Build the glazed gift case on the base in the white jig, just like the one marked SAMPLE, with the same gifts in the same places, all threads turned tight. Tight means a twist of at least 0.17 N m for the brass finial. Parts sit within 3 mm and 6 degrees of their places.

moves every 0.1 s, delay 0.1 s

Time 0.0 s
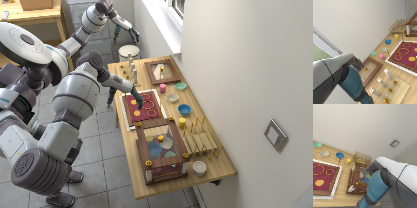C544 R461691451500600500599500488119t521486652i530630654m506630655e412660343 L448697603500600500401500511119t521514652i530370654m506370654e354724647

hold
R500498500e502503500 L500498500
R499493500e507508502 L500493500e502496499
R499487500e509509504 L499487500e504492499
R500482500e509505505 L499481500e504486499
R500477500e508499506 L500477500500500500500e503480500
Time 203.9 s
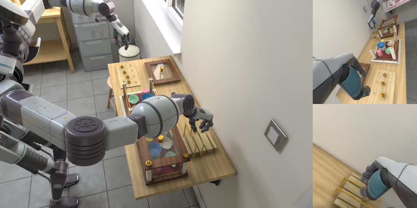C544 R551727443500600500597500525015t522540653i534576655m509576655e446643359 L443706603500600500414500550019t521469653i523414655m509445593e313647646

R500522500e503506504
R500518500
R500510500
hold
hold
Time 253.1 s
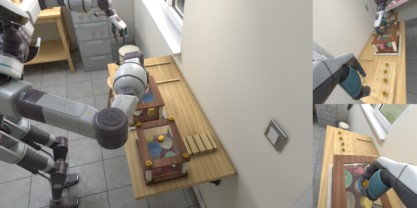C544 R476724513494598479544521587012t521540653i533571655m508574654e459663387 L437707623500600500413500550019t521469653i523414655m509445593e304649646

R500501500
hold
Rt501523492m500490495
hold
R500500500t501517494i498490496m500492496
Rt500506499i499496499m500497499
R500499500t500499500i500501500m500501500
hold
R500498500t500499500i500501500m500501500
Ri500501500
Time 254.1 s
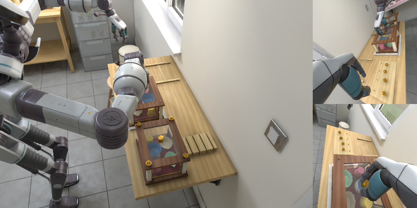C544 R476724513494598479544521587016t520538653i534573655m508576654e459663387 L437707623500600500413500550019t521469653i523414655m509445593e304649646

R500498500t500497500i500503500m500502500
R500498500t501494500i500509500m500507500
R500497500t501491500i500513499m501512499
Rt501490500i499517499m501515499
R500498500t500494500i500509500m501508500
R500495500m500501501
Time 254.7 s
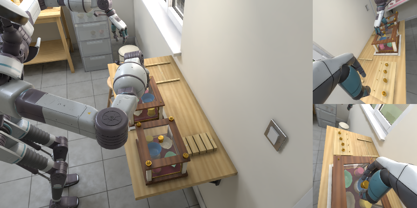C544 R476723513494598479544521587037t521530653i534586654m509588654e459663387 L437707623500600500413500550019t521469653i523414655m509445593e304649646

R500491500i500499501
R500484500m500498500
R500479500i500499500e501487500
R500477500e501485500
R500481500
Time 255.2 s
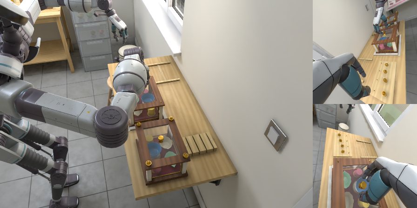C544 R476717513495598479544521587042t521527653i533590655m509589654e459659387 L437707623500600500413500550019t521469653i523414655m509445593e304649646

R500488500
hold
hold
hold
hold
Lt500505501i500494501m499500504
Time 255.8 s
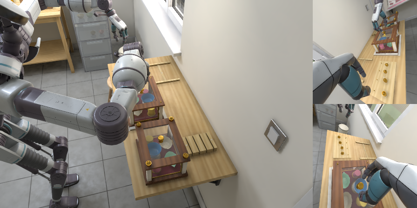C544 R476712513494598479544521587042t521527653i534589655m509589654e459656387 L437707623500600500413500550019t521469653i523414655m509445593e304649646

Lt500518503i500481502m499497523
Lt500531502i507466501m498472550
Lt501534499i508469499m500434555
Lt501526497i507479497m501437536
Lt500516497i506488497m503457511
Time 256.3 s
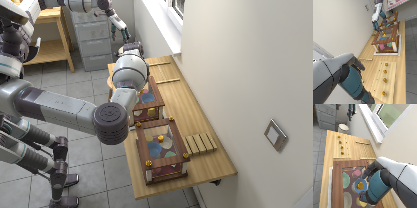C544 R476712513494598479544521587042t521527653i534589655m509589654e459656387 L437707623500600500413500550091t521502655i529380656m507403652e304649646

Lt500508498m502479500
hold
hold
R503499488 L501504495t500499501i500501501m500502500
R505499474501500499500 L503508491500499500500t500495501i500505501m500507500
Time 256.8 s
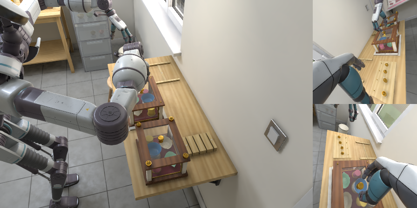C544 R476712513494598479544521587042t521527653i534589655m509589654e459656387 L437707623500600500413500550119t521514652i534370654m509370655e304649646

R507498459502501499500 L504510487500498500500t500492502i500508501m500510500
R509497451502501500500e479499452 L504510486500498500500t500489501i500509500m500511500
R510497447503501500500e475497450 L504513484500498500500t500489501i500505499m500511500
R510497447503501500500e472499450 L505515482500497500500t500491500i500503498m500511500
R509498448502501500500e470501451 L505517481500497500500i500504499m500511500
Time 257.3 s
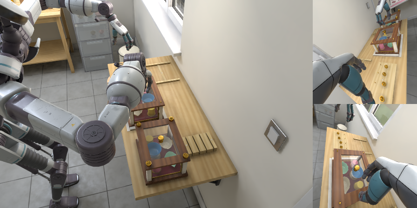C544 R480710489496599483546517587042t521527653i534589655m509589654e450656366 L439713615499600500412500547095t521500655i533384656m509386655e306649646

R510497448502501499500e468499454 L507516481500497499500t500498498i500507499m500511500
R510499447503501499500e466499457 L507517480500497499500t500496499i501509500m500511500
R510498447503501500500e465499459 L506517480500497500500t500492500i501510500m500511500
R510497447503501500500e464498462 L506517480500497500500t500490500i500511500m500511500
R510497447503501499500e463498465 L506517480500496499500t500489500i500511500m500511500
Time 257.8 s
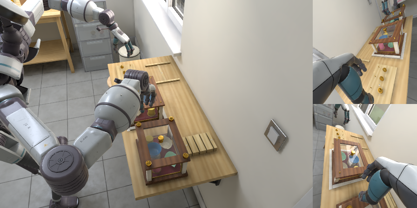C544 R485709461497599489547511587042t521527653i534589655m509589654e432656342 L443722605500600500409500541072t521492653i534395655m509403655e312649647

R510498447503501499500e463497468 L506517480500496499500t500489500i500511500m500505500
R510499447502501500500 L505517480500497500500t500490500i500511500m500505500
R510498447502501500500 L506517480500497500500t500490500i500506500m500503500
R510498447503501500500 L507517480500497500500t500490500i500506500
R510498447503501499500 L507517480500497499500t500499500i500503500m500503500
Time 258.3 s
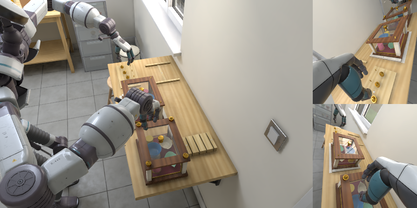C544 R490708433499600495549505587042t521527653i534589655m509589654e412655325 L446732594500600500406500535044t521476653i534411655m509413655e319649647

R510498448502501499500 L506517481500496499500t500495499i500506499m500504499e518499499
R509498449502501500500 L505517481500496500500t500499500i500501500m500500499
R509498452502500500500 L506516481500497500500t500498500i500501500m500499500
R508500461501500500500 L506517481500498500500t500495500i500502500m500501500
R506499472 L506515482500498499500t500498500i500499500m500499501
